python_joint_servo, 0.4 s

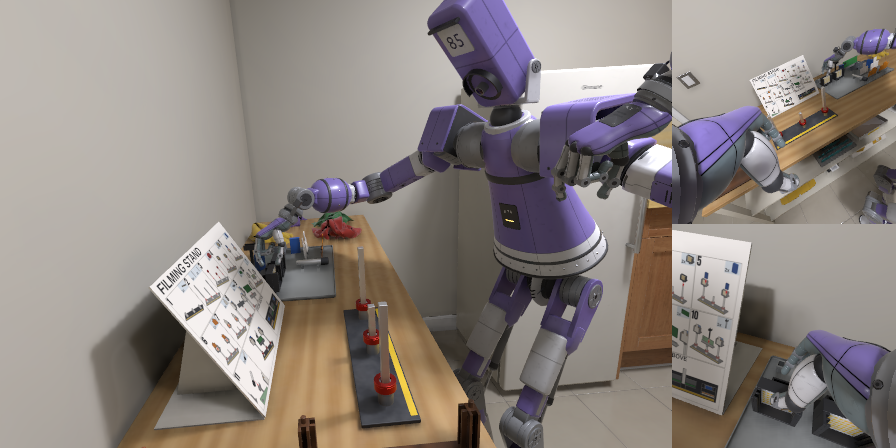R joints 49 58 -22 84 60 -51 40, 582 -407 908, 18 39 -91, 90 -43 -1, 19, tips 15 23 125, 15 71 125, 6 44 74, -10 40 66. L joints 18 65 60 135 117 -105 19, 259 294 1163, -13 -22 -97, -86 50 0, 29, tips 15 -16 124, 15 -78 125, 7 -43 74, -10 -40 66. Torso joints 451. Base. Camera 858 626 1283, -43 -87 -25, -89 46 -6
right.servo_j([0.862, 1.019, -0.376, 1.462, 1.039, -0.885, 0.706])
right.gripper.move(0.019)
right.move_thumb(0.015, 0.023, 0.125)
right.move_index(0.015, 0.071, 0.125)
right.move_middle(0.006, 0.044, 0.074)
right.move_ring(-0.010, 0.040, 0.066)
left.servo_j([0.307, 1.143, 1.045, 2.355, 2.044, -1.827, 0.327])
left.gripper.move(0.029)
left.move_thumb(0.015, -0.016, 0.124)
left.move_index(0.015, -0.078, 0.125)
left.move_middle(0.007, -0.043, 0.074)
left.move_ring(-0.010, -0.040, 0.066)
torso.move(0.451)
base.move(0.000, 0.000, 0.000)

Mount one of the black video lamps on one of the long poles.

right.servo_j([0.855, 1.013, -0.379, 1.457, 1.029, -0.872, 0.705])
right.gripper.move(0.020)
right.move_thumb(0.015, 0.022, 0.124)
right.move_index(0.016, 0.071, 0.125)
left.move_thumb(0.014, -0.015, 0.124)
left.move_ring(-0.010, -0.040, 0.065)
